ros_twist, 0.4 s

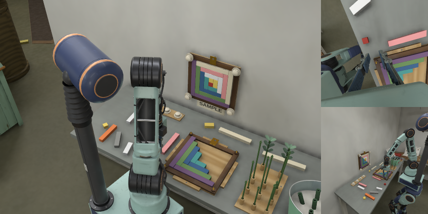R 270 200 83, -3 -1 -100, 99 15 -3, 35. Base. Camera -426 -528 1205, 54 53 -65, 68 -73 -3

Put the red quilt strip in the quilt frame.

twist: {linear: {x: -0.069, y: 0.096, z: -0.055}, angular: {x: 0.01, y: -0.08, z: -0.04}}
gripper: {position: 0.035}
cmd_vel: {linear: {x: 0.000, y: 0.000}, angular: {z: 0.000}}
